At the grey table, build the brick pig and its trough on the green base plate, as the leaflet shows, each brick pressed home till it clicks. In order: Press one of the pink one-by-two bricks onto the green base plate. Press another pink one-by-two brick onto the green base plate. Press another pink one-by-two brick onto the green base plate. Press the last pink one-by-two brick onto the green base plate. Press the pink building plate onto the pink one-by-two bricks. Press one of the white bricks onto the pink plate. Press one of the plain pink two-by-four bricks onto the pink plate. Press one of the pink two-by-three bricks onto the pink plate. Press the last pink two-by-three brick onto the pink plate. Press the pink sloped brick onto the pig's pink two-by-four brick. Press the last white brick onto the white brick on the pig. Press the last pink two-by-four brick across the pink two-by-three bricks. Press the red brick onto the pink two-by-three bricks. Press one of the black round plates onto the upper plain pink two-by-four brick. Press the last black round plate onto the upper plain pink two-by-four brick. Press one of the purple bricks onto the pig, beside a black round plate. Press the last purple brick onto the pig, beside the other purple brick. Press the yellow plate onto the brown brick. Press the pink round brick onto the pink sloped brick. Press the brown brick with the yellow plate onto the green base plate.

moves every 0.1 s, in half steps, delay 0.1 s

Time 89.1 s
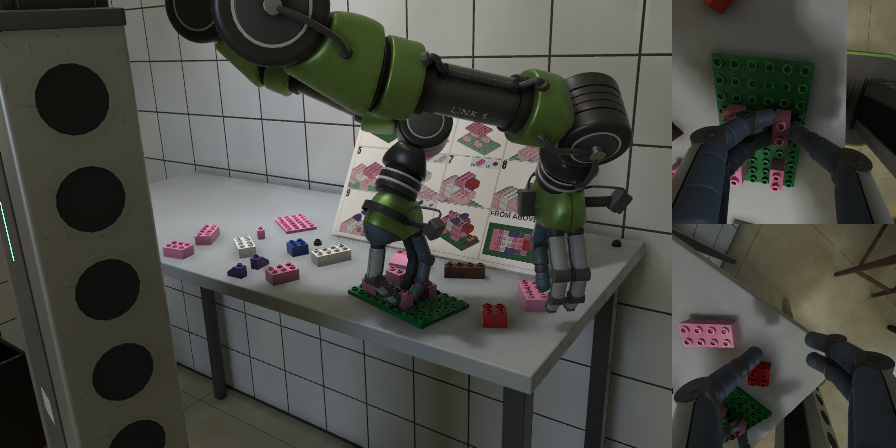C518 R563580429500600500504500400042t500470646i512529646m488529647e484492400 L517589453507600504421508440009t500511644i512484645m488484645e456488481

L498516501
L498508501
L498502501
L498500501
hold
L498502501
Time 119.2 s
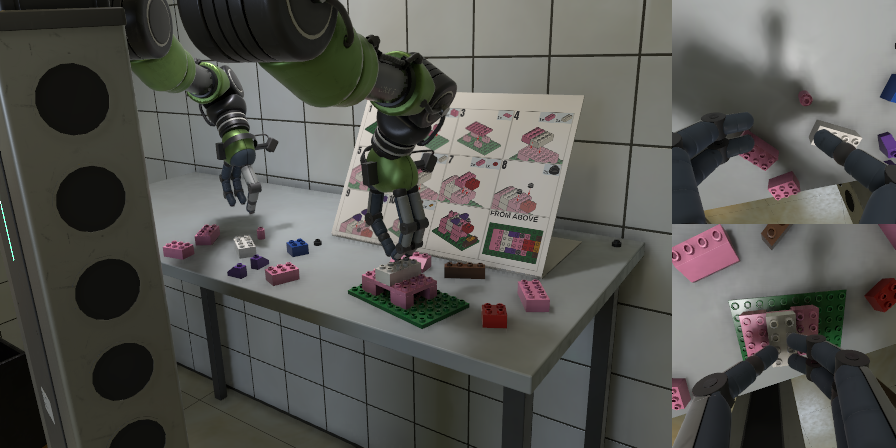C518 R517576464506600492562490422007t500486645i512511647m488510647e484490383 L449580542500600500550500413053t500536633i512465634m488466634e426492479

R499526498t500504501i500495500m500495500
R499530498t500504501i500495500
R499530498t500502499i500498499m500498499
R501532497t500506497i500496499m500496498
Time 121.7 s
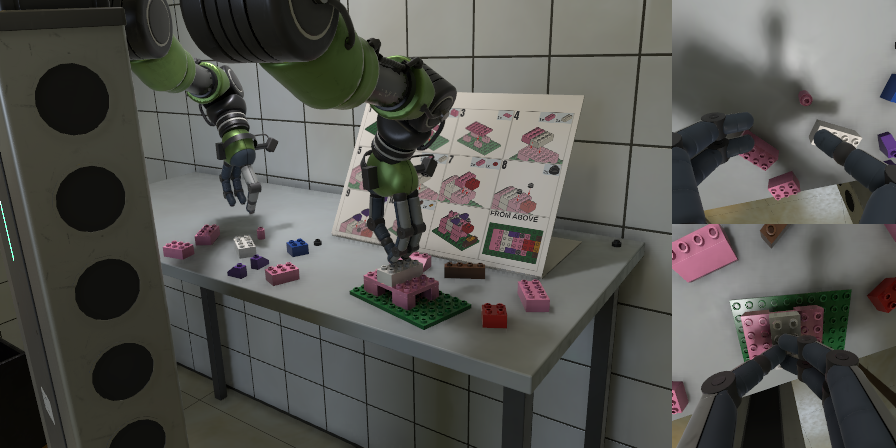C518 R517577464506600492562490422000t500493645i512503646m488502646e484490384 L449580542500600500550500413053t500536633i512465634m488466634e426492479

Rt500501500
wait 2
R499498498
hold
R499496498
hold
R497502499
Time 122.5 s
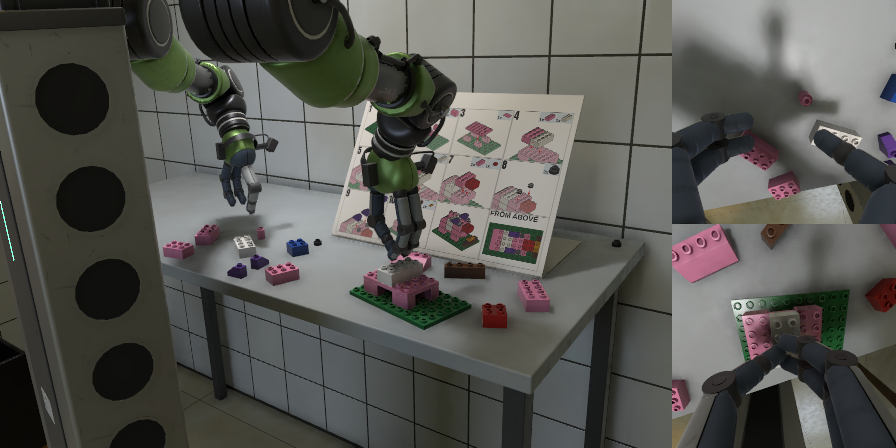C518 R517576464506600492562490422000t500493645i512503646m488502646e484490384 L449580542500600500550500413053t500536633i512465634m488466634e426492479

R497510499
R499522498
R499530498
R501534497
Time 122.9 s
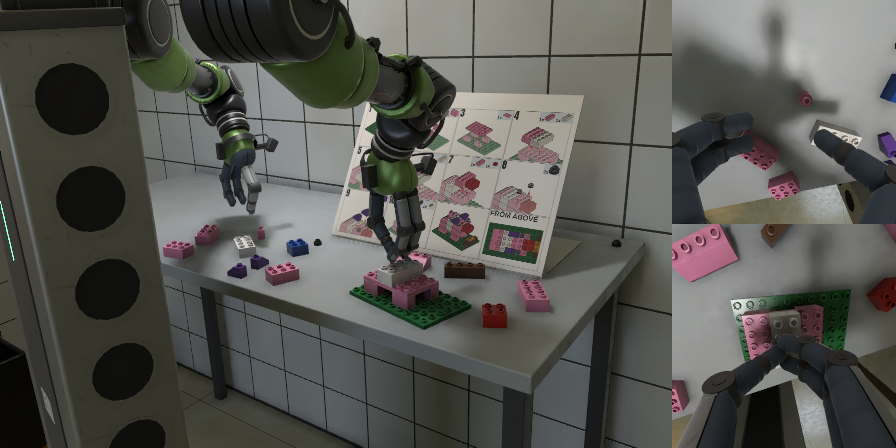C518 R517577464506599492562490422000t500493645i512503646m488502646e484490384 L449580542500600500550500413053t500536633i512465634m488466634e426492479

R503538496t500502500i500497499m500496499
R502538495499500498500i500496498m500495499
Rt500502500i500495498m500494499
Ri500494497
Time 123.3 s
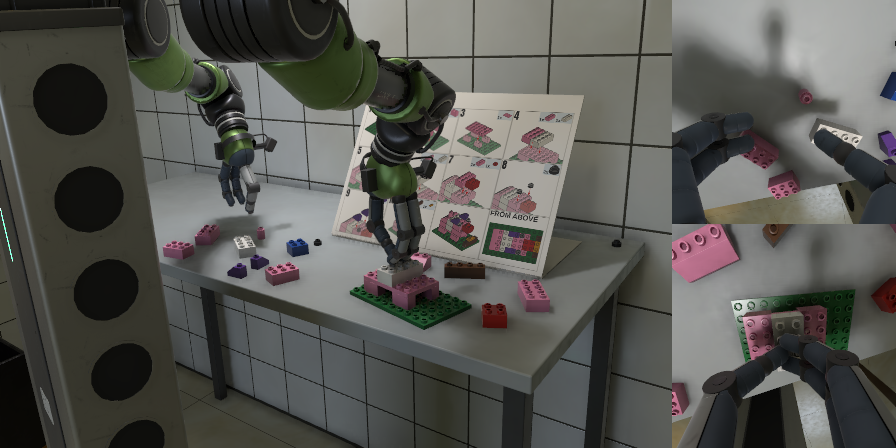C518 R517578464506600493562491422000t500496643i512505647m488503645e485490385 L449580542500600500550500413053t500536633i512465634m488466634e426492479

R502534495t500503499m500493499
R502522495
R502506495t500504499i500492497m500492499
R502494495t500505498m500492498
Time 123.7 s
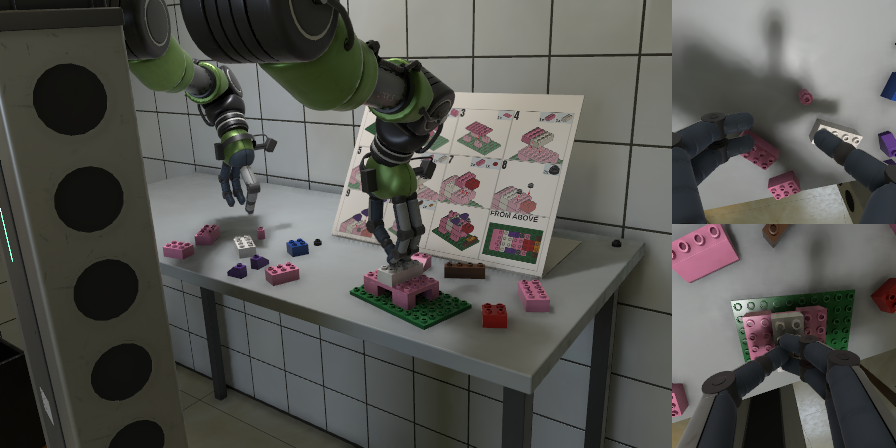C518 R517578464506600492562490422000t500496642i512505646m488503645e485491385 L449580542500600500550500413053t500536633i512465634m488466634e426492479

R500486496t500507498i500491497m500491498
R499486498i500492496
Rt500504499i500496498m500496498
Rt500506497i500495497
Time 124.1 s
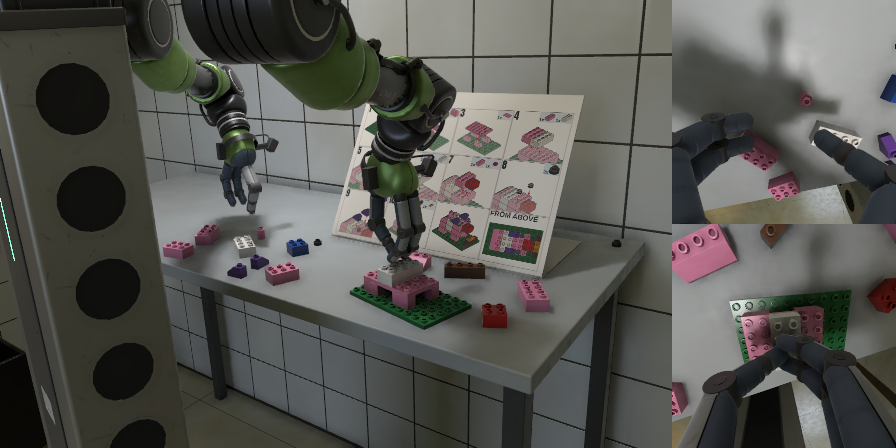C518 R517577464506599492562490422000t500495644i512502646m488501646e484491384 L449580542500600500550500413053t500536633i512465634m488466634e426492479

R499496498t500507497i500494497m500495497
Rm500494497
Rt500508497i500493497
Rt500509496i500492496m500493496
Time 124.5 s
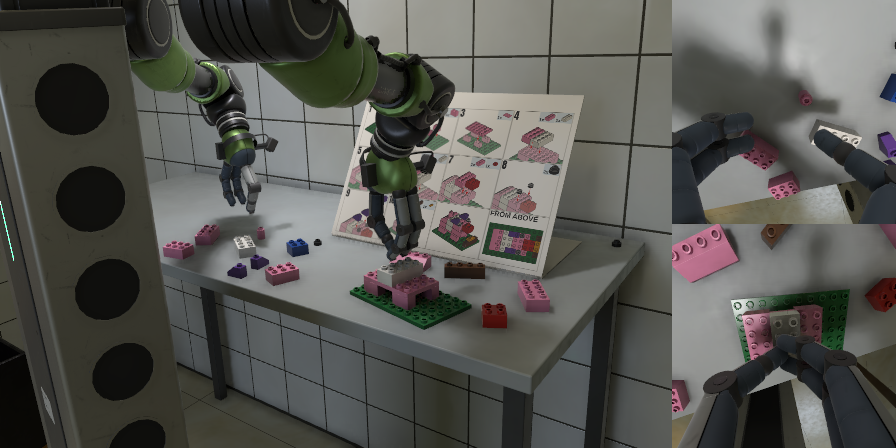C518 R517576464506599492562490422000t500495644i512502646m488501646e484490384 L449580542500600500550500413053t500536633i512465634m488466634e426492479

Rt500503499i500497499m500497499
R499498498t500499501i500499500m500500499
Rt500498500i500500499m500501500
R499500498t500499500i500499500
R499506498m500499500
R499516498i500499500
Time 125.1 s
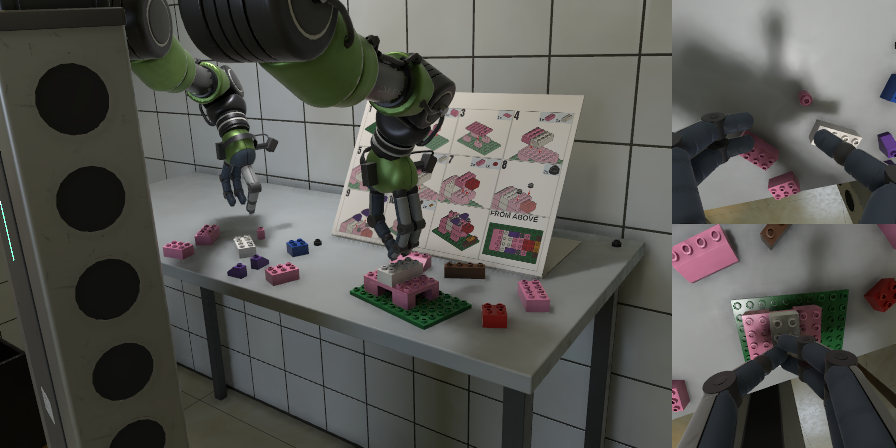C518 R517576464506599492562490422000t500494644i512503646m488503646e484490383 L449580542500600500550500413053t500536633i512465634m488466634e426492479

R500528500t500501500
R499534498
R499536498
R502540495t500502500i500495498m500493498
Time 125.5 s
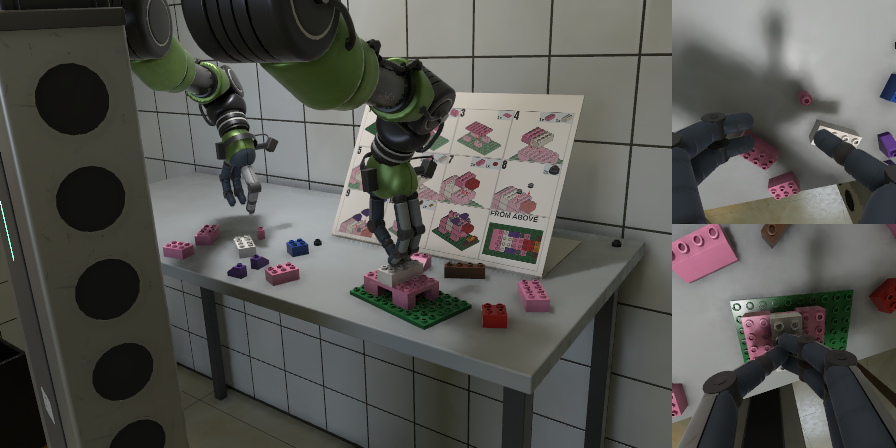C518 R517578464506600492562490422000t500496643i512504647m488504647e485490384 L449580542500600500550500413053t500536633i512465634m488466634e426492479

Rt500502500i500494497m500492497
Rt500502500i500493497m500491497
Rt500502500i500492497m500490497
R502528495
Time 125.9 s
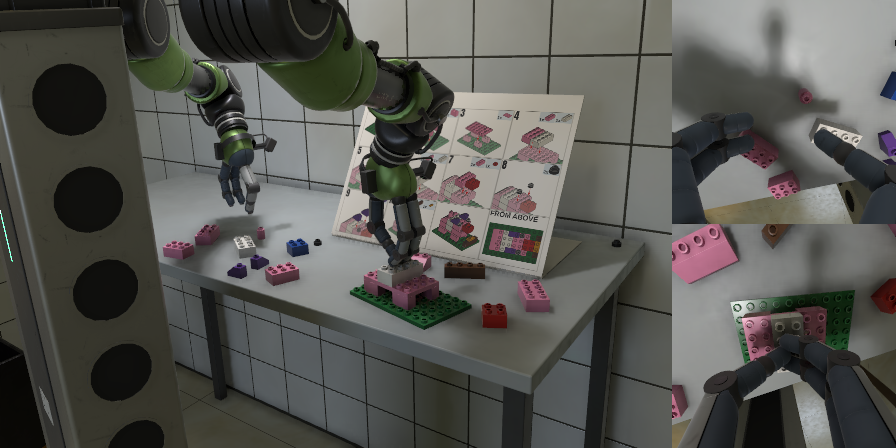C518 R517578464507599493562490422000t500498641i512505646m488504646e485490385 L449580542500600500550500413053t500536633i512465634m488466634e426492479

R500512496t500503500i500491498m500489497
R500498496t500504499i500491497
R498488496
R499484498t500507497i500491496m500489495
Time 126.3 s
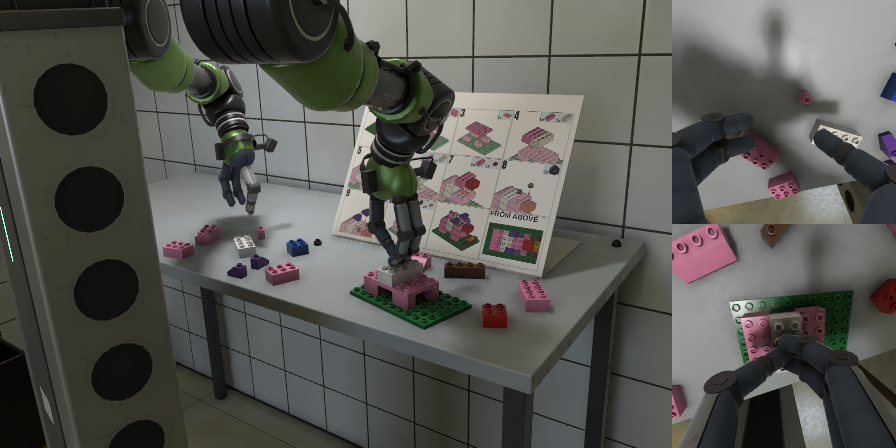C518 R517578464507599492562490422000t500497642i512503646m488503646e485491384 L449580542500600500550500413053t500536633i512465634m488466634e426492479

R497484499i500491496m500491495
Rt500509496i500491496
Rt500510495i500490495m500491495
R499498498
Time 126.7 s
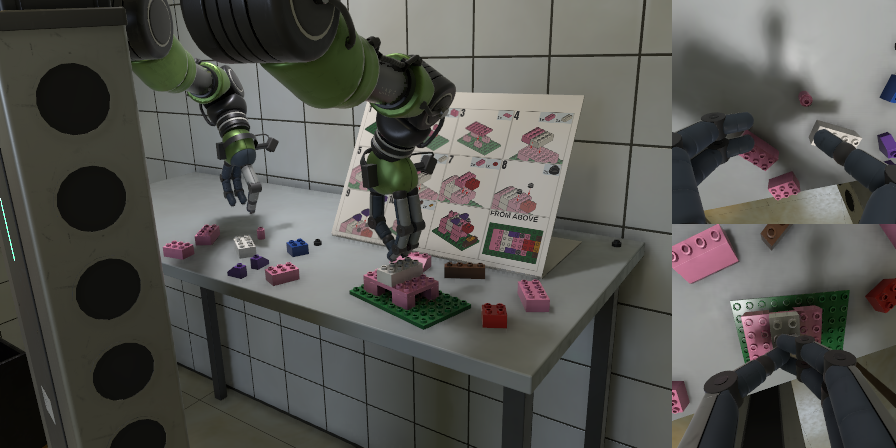C518 R517576464506599492562490422000t500497643i512502646m488501646e484490384 L449580542500600500550500413053t500536633i512465634m488466634e426492479

Rt500511494i500489494m500490494
Rm500489494
Rt500509495i500490495m500491495
R500500500t500503499i500496498m500496498
Rt500496502i500501500m500501500
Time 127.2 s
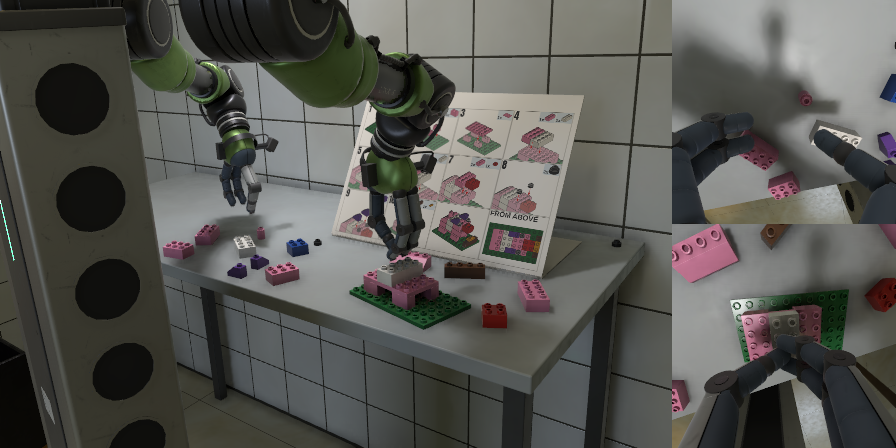C518 R517576464506599492562490422000t500497643i512502646m488502646e484490384 L449580542500600500550500413053t500536633i512465634m488466634e426492479

R500502500m500501500
hold
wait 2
R504490498500498500500t500498501i500501500m500501500
R509482496500492500500t500485504i500513503m500514503
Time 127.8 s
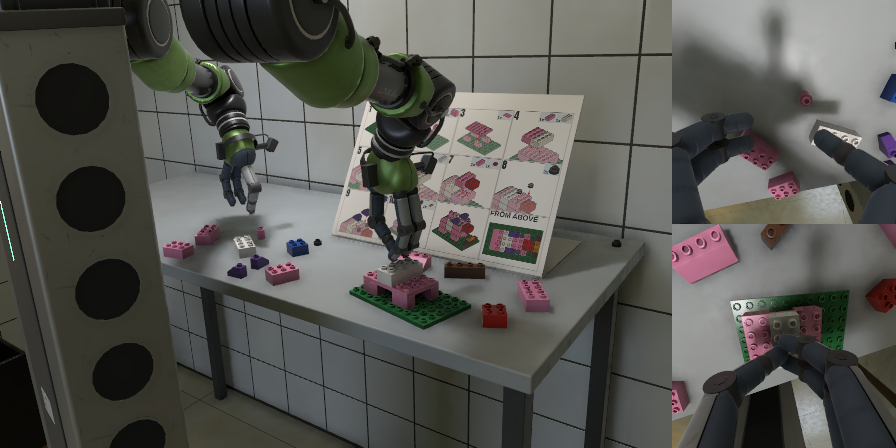C518 R517576464506599492562490422000t500495643i512503646m488503646e484490384 L449580542500600500550500413053t500536633i512465634m488466634e426492479

R527480492501472502500t500466505i500538504m500537504
R545486488501450502500t500454503i500552501m500550501
R561492484504428503500t500458498m500539499
R569496483504414503500i500526496m500526496
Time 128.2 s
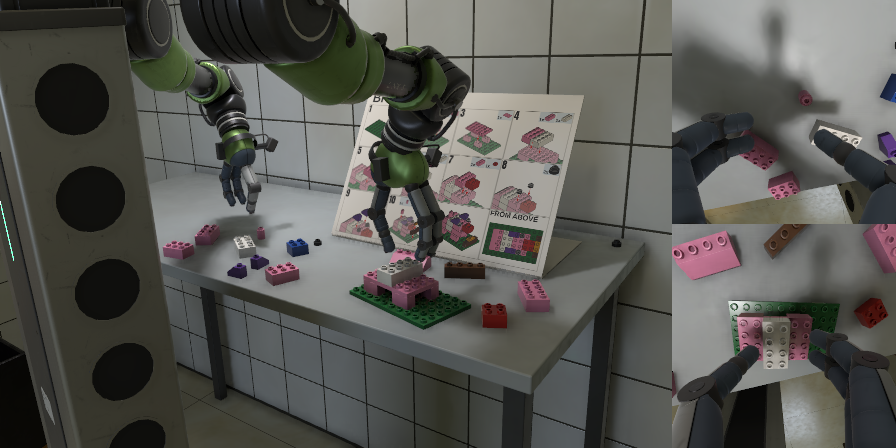C518 R522574463507600493574490433066t500458649i512542650m488541650e484491386 L449580542500600500550500413053t500536633i512465634m488466634e426492479

R569498483502406504500i500511497
R567498484501404502500t500496499i500504498
R561498484504404498500
R559498484507404492500
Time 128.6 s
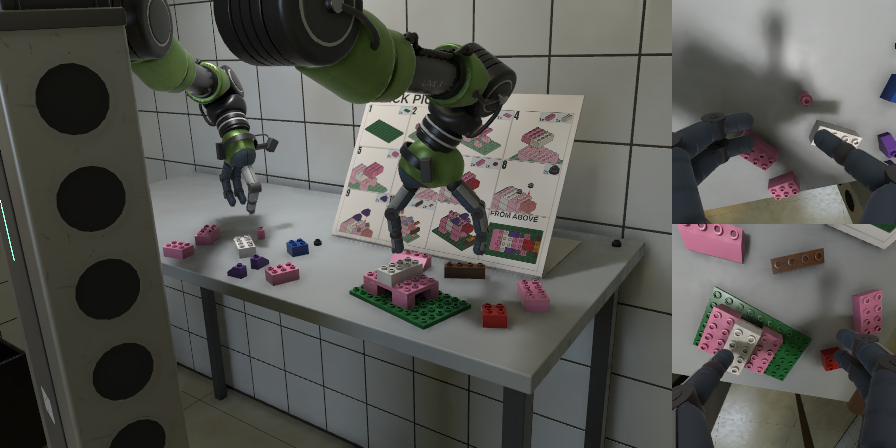C518 R533573461508600499597492478101t500440645i512559647m488558647e489492395 L449580542500600500550500413053t500536633i512465634m488466634e426492479

R556500483509404487500
R554500483508404485500
R554502483504404485500
R557504484498404486500
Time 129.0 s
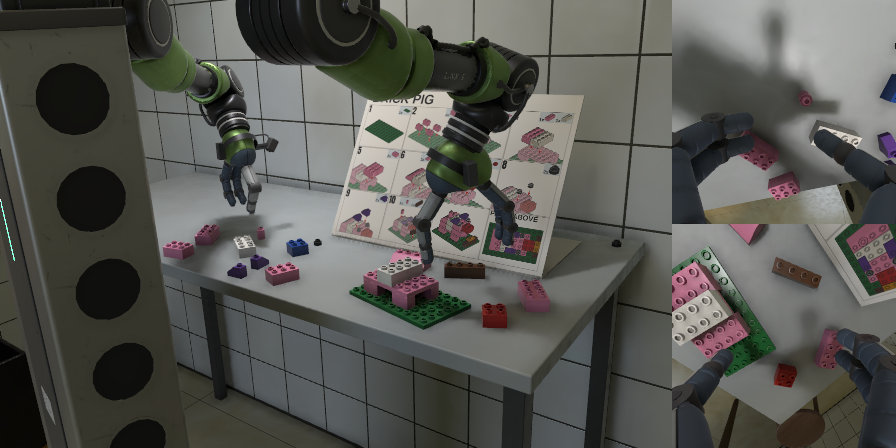C518 R542574458512599510594486529101t500440645i512559646m488559647e493493400 L449580542500600500550500413053t500536633i512465634m488466634e426492479

R559506485492404488500
R559508485487404491500
R561510484482404495500
R562514486478404501500
